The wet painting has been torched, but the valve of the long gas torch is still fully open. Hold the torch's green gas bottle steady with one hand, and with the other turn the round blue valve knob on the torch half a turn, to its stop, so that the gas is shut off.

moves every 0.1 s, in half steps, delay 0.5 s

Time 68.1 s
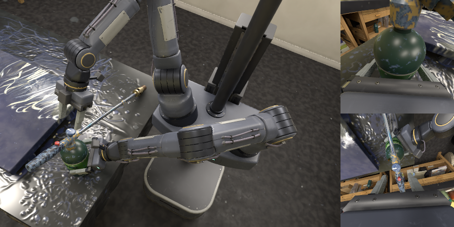C555 R440664349476585453583493444060e503584433 L434724342411545499499500600110e537640323

R502498501 L577462501500500468500
L564466502500500471500
L555470501500500478500
L532482502
L512492501
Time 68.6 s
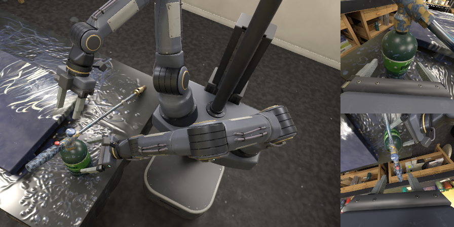C555 R441655350473581448583492445060e507585436 L450716341415552499499500600110e545621322

hold
hold
hold
hold
hold
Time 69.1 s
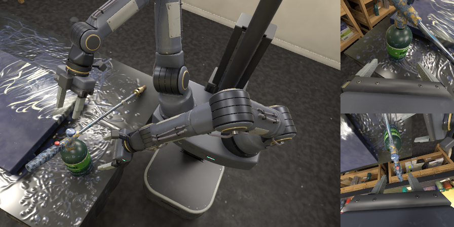C555 R440655350473581448583492445060e507585436 L462709342425567499499500600110e551607329

hold
hold
hold
hold
hold
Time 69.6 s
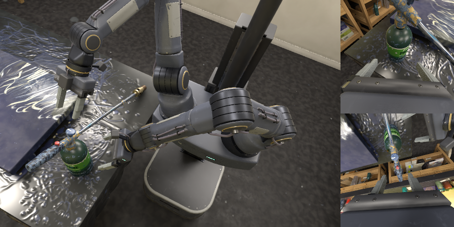C555 R440655350473581448583492445060e507585436 L462709342425567499499500600110e551607329

hold
hold
hold
hold
hold
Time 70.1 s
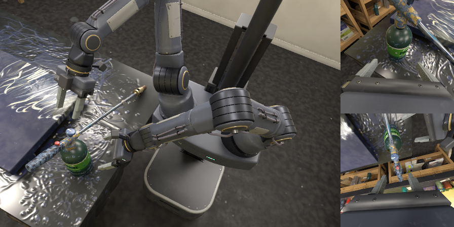C555 R440655350473581448583492445060e507585436 L462709342425567499499500600110e551607329

done
